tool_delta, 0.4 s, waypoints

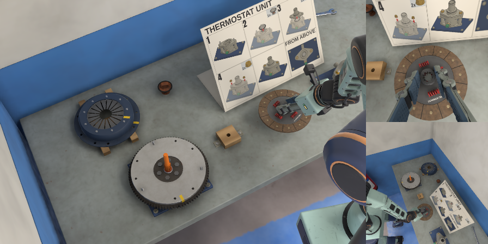R 256 1155 852, -38 81 44, 76 -1 65, 33. Base. Camera 1254, -5 82 57, 100 6 0

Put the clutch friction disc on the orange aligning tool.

R580372443522501471487
